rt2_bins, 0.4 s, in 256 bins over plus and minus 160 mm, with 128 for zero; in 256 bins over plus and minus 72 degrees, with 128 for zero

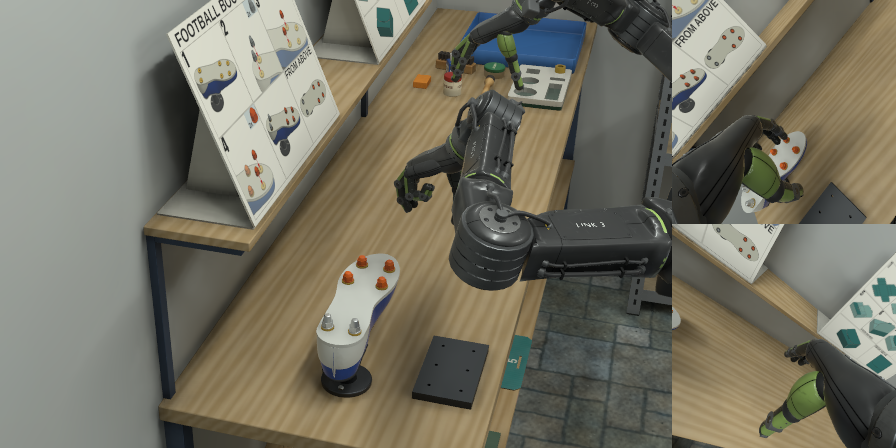R 469 -214 361, 0 0 -100, 100 0 0, 96, tips 15 -12 123, 21 106 124, 4 106 125, -13 107 122, -28 104 102. L 462 102 252, 0 1 -100, -97 23 0, 70, tips 15 -4 124, 23 -89 125, 6 -89 125, -10 -41 66, -22 -39 59. Base. Camera 21 1531 1074, 34 -80 -49, -92 -39 0

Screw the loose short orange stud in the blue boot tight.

1 128 128 128 128 128 128 0 128 128 128 128 128 128 128 128 128 128 128 128 128 128 128 128 128 128 128 128 128 69 128 128 128 128 128 128 128 128 128 128 128 128 128 128 128 128 128 128
